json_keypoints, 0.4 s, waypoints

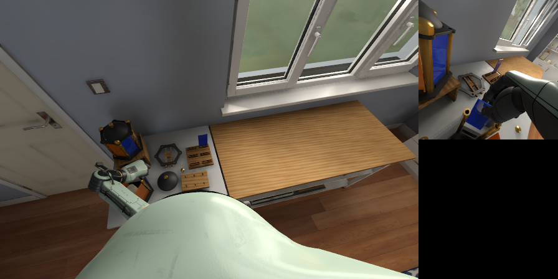R 548 283 922, 20 6 -98, 48 -88 4, 0, tips 19 47 149, 31 66 150, 9 65 150, -14 51 67. Base. Camera 101 -13 1787, 56 -10 -82, -18 -98 0
{"arm": {"points": [523.3, 275.9, 1039.7, 542.8, 292.2, 922.0, 552.4, 274.7, 922.9], "thumb": [19.4, 47.1, 148.7], "index": [30.9, 65.6, 150.2], "middle": [8.7, 65.2, 150.2], "ring": [-14.2, 51.0, 67.1]}, "base": [0.0, 0.0, 0.000]}

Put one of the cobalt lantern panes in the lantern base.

{"arm": {"points": [523.9, 274.9, 1036.6, 542.3, 292.0, 918.8, 552.4, 274.0, 919.6], "thumb": [21.3, 59.1, 144.0], "index": [29.6, 60.1, 148.1], "middle": [7.9, 58.3, 147.0], "ring": [-14.3, 51.0, 67.0]}}
